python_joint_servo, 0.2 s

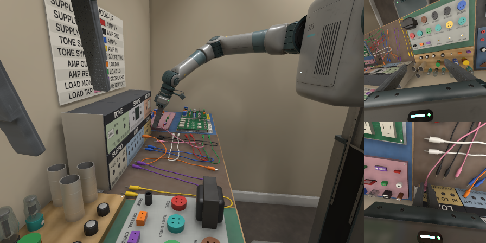R joints 91 51 -120 96 -110 48 -124, 674 -374 54, 32 0 -95, 1 100 1, 11. L joints 122 58 -126 91 -57 73 -162, 615 384 315, 3 -33 -94, 9 94 -33, 128. Torso joints 766. Base. Camera 463 610 367, 6 -96 -28, -100 -8 3
right.servo_j([1.583, 0.899, -2.099, 1.669, -1.921, 0.842, -2.171])
right.gripper.move(0.011)
left.servo_j([2.128, 1.015, -2.192, 1.586, -0.989, 1.269, -2.828])
left.gripper.move(0.128)
torso.move(0.766)
base.move(0.000, 0.000, 0.000)

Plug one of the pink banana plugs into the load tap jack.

right.servo_j([1.574, 0.871, -2.089, 1.610, -1.893, 0.829, -2.208])
right.gripper.move(0.000)
left.servo_j([2.122, 1.009, -2.192, 1.577, -0.986, 1.270, -2.832])
base.move(0.000, 0.000, -0.001)
